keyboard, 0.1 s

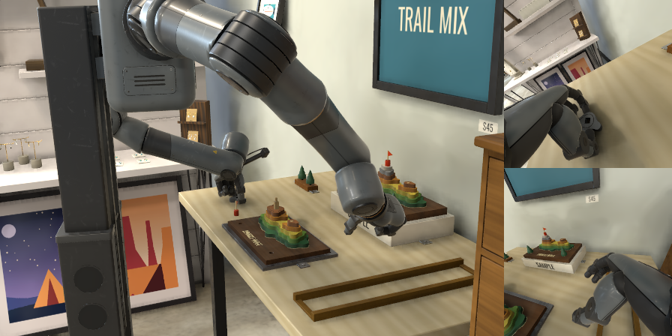R 222 446 1129, -24 74 63, 94 0 35, 64, tips 17 6 124, 27 87 125, 6 87 125, -13 41 66. L -64 568 1661, 14 99 6, 46 -2 -89, 15, tips 17 -24 108, 26 -67 109, 6 -44 70, -13 -40 62. Base. Camera 566, -1 27 96, 100 3 0

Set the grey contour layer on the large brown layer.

R> x1 L> r2 x15 middle 0 0 -1
